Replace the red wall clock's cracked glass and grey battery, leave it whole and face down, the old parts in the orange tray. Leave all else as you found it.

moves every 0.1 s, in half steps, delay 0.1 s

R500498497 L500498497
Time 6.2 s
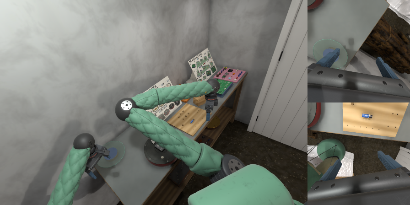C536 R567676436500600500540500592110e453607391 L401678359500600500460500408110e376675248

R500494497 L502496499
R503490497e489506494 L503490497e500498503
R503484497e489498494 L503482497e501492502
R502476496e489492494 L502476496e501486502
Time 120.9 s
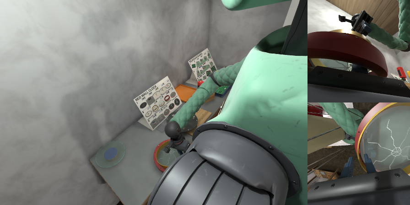C536 R517701377524596483424530557031e593633473 L511709386475412541585500552000e495695258

R504504499
hold
R503500500501500502469
hold
hold
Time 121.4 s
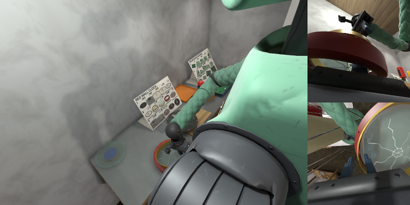C536 R517702377524596484424529558031e594633473 L511710386475412541585500552000e495695258

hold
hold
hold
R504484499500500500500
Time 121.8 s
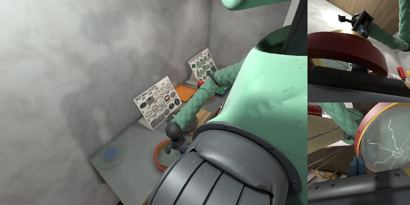C536 R517702376524596484423529557002e594633473 L511709386475412541585500552000e495695258

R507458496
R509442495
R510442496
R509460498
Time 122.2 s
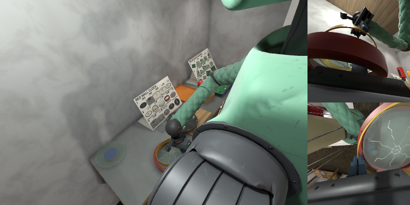C536 R518694376524596484423529557002e593631474 L511709386475412541585500552000e495695258

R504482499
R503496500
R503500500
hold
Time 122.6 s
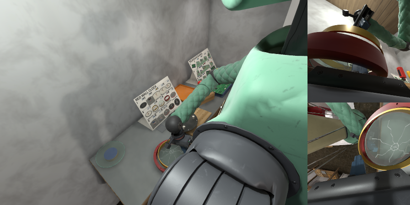C536 R518689376524596484423529557000e593630475 L511710386475412541585500552000e495695258

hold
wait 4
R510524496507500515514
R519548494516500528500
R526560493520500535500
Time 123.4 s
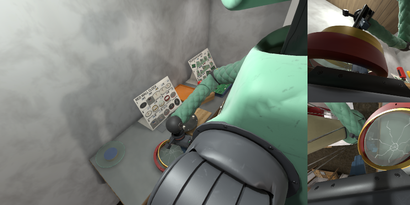C536 R519692375517598487422521558008e597632474 L511710386475412541585500552000e495695258

R525560492519500537500
R518558493515500529500e525522486
R509552498510500518500e506516489
R502542499
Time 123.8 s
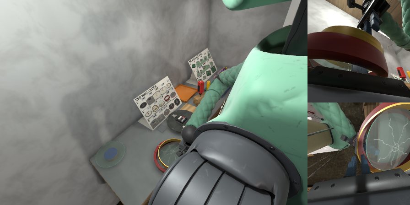C536 R523704374496600499420498560014e604636471 L511709386475412541585500552000e495695258

R500528500501500502486
R503516500
hold
hold
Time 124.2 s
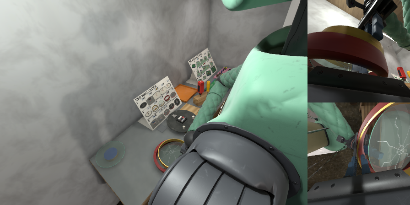C536 R523711374493600501420494560003e605638470 L511710386475412541585500552000e495695258

R503494500
R503472500
R502448499
R502442499
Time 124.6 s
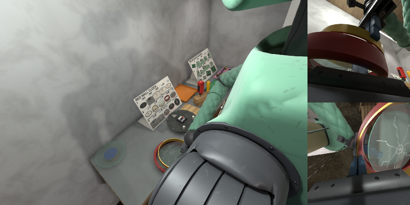C536 R523708374493600502420494560002e605637470 L511709386475412541585500552000e495695258

R503448500
R504470499
hold
hold
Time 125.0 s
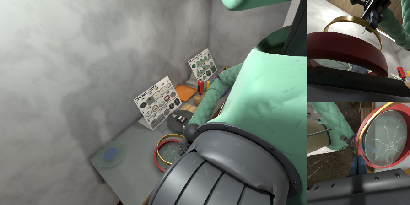C536 R523697374493600501420494560002e604635472 L511709386475412541585500552000e495695258

hold
hold
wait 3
R478468506
R454434511500504500500
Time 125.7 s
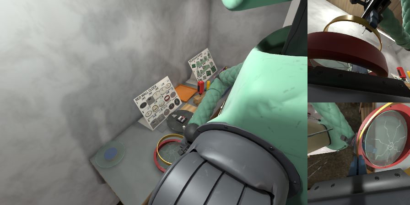C536 R521695374493600501420494560002e602634473 L511709386475412541585500552000e495695258

R434416518500506497500e419468520
R420420527499506496500
R408454543499506496500
R401496560500506497500
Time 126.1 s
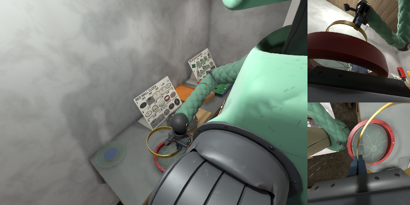C536 R503680381496600501423497563002e587628476 L511709386475412541585500552000e495695258

R406530568500506497500
R410548570
R417560566500504500500
R417570569e461506492
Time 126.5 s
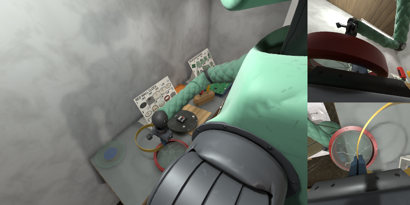C536 R482689396499600500425499566002e581627476 L511709386475412541585500552000e495695258

R423574567501504502500e458508489
R423574567
R423574567500502500500
R429572562500502500500
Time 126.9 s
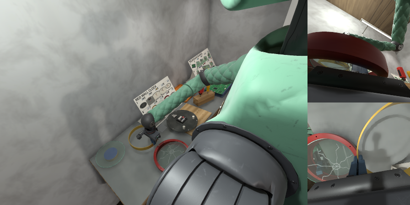C536 R465705411500600500426500568002e573629474 L511709386475412541585500552000e495695258

R450566546
R474556525501502502500
R491544511
R501528502
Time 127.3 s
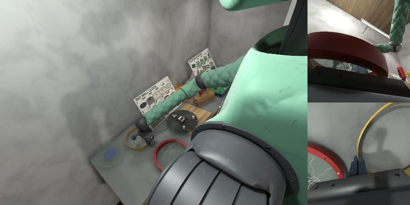C536 R457718418500600500427500569002e569632471 L511709386475412541585500552000e495695258

R504514499
hold
hold
hold
R503500500500500500522
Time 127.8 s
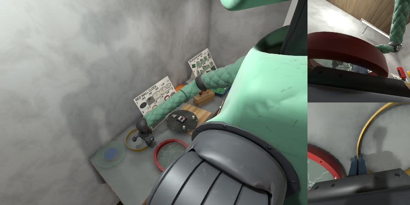C536 R457720418500600500427500569002e569633470 L511709386475412541585500552000e495695258

hold
hold
hold
R503482500
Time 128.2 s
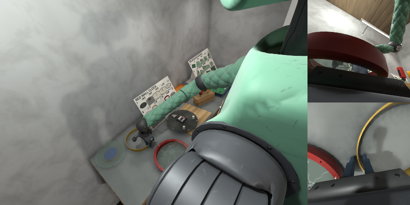C536 R457720418500600500427500569024e569633470 L511709386475412541585500552000e495695258

R503452500e481480509
R511430498502498506489
R526420491505494515500
R546436486507490526500
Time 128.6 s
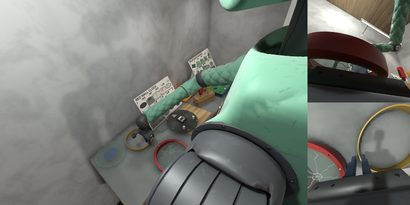C536 R459706417495600502426495567013e573628475 L511710386475412541585500552000e495695258

R559464483509484537500
R574488478512482545500
R587496472514482546500
R594496468512482548500
